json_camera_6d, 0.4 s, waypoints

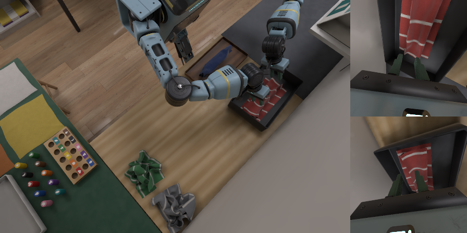R 396 -75 979, 43 45 78, -62 -48 62, 32. L 506 -203 1023, 44 48 76, -61 -47 64, 32. Base. Camera 1004, 0 -33 -94
{"right": {"position": [0.396, -0.075, 0.979], "rotation": [-0.655, 0.752, -0.075, -0.620, -0.479, 0.621], "gripper": 0.032}, "left": {"position": [0.506, -0.203, 1.023], "rotation": [-0.663, 0.743, -0.084, -0.605, -0.467, 0.645], "gripper": 0.032}, "base": [0.000, 0.000, 0.000]}

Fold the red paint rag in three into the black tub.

{"right": {"position": [0.428, -0.037, 1.015], "rotation": [-0.658, 0.750, -0.073, -0.624, -0.488, 0.611], "gripper": 0.032}, "left": {"position": [0.538, -0.163, 1.057], "rotation": [-0.666, 0.741, -0.082, -0.614, -0.482, 0.625], "gripper": 0.032}, "base": [0.000, 0.000, 0.000]}
